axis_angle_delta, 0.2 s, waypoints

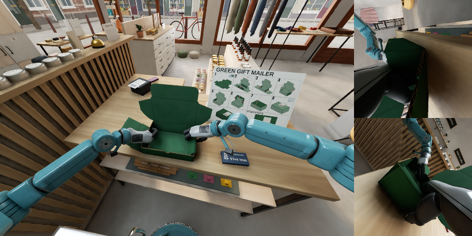R 505 -25 847, 27 13 -95, 4 99 15, 32, tips 16 28 124, 21 76 125, 4 75 126. L 518 190 856, 85 -7 -52, 8 100 0, 0, tips 17 -37 124, 25 -49 124, 4 -50 123. Base. Head 8 45. Camera 163 11 1327, 70 10 -71, 14 -99 0

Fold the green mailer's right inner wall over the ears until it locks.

right position: 0.1 -0.5 -0.3; rotation: -0.75 0.38 -0.54 0.4; gripper: 2.8; thumb: 0.0 0.5 0.0; index: 0.0 0.0 0.0; middle: 0.0 0.0 -0.1
left position: -0.2 -0.2 -1.0; rotation: 0.21 -0.94 -0.26 0.8; thumb: 0.1 -2.1 -0.8; index: -0.5 1.2 -0.6; middle: 0.0 0.4 -0.2
base: 0.0 0.0 0.0
head: -0.3 0.2
